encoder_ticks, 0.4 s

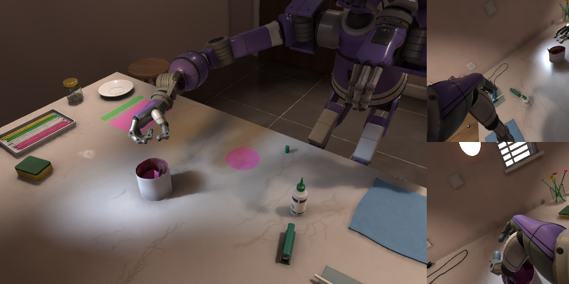R joints 105 46 -63 63 -93 22 -127, 789 -261 171, 48 75 -45, 87 -49 11, 13, tips 17 28 106, 17 67 108, 6 44 74, -10 41 66. L joints 150 47 -75 107 83 -98 59, 524 157 333, 0 0 -100, -100 0 0, 96, tips 15 12 123, 21 -106 124, 4 -106 125, -13 -107 122. Torso joints 274. Camera 1243 340 723, -60 -52 -61, -62 78 -5
3246,2576,1336,2769,986,2303,599,13,17,28,106,17,67,108,6,44,74,-10,41,66,3755,2581,1196,3265,2996,934,2714,96,15,12,123,21,-106,124,4,-106,125,-13,-107,122,274

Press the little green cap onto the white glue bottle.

3252,2580,1338,2773,988,2310,599,13,17,28,106,18,67,108,6,44,74,-10,41,66,3755,2581,1195,3265,2996,934,2714,96,15,12,123,21,-106,124,4,-106,125,-13,-105,122,274
